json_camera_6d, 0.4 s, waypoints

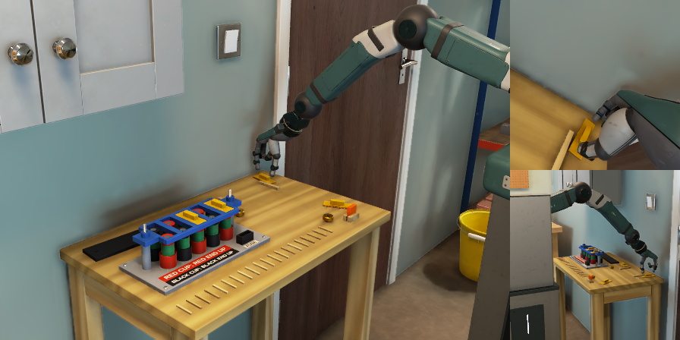R 28 -4 1682, -13 95 27, -63 -29 72, 29, tips 15 16 125, 15 77 125, 6 43 74. Base. Camera 628, 2 -93 -35
{"arm": {"position": [0.028, -0.004, 1.682], "rotation": [-0.761, 0.075, -0.644, -0.635, -0.289, 0.717], "gripper": 0.029, "thumb": [0.015, 0.016, 0.125], "index": [0.015, 0.077, 0.125], "middle": [0.006, 0.043, 0.074]}, "base": [0.000, 0.000, 0.000]}

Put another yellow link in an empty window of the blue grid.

{"arm": {"position": [0.027, 0.011, 1.688], "rotation": [-0.758, 0.081, -0.647, -0.641, -0.282, 0.714], "gripper": 0.020, "thumb": [0.015, 0.022, 0.125], "index": [0.015, 0.072, 0.125], "middle": [0.007, 0.043, 0.074]}, "base": [0.000, 0.000, 0.000]}
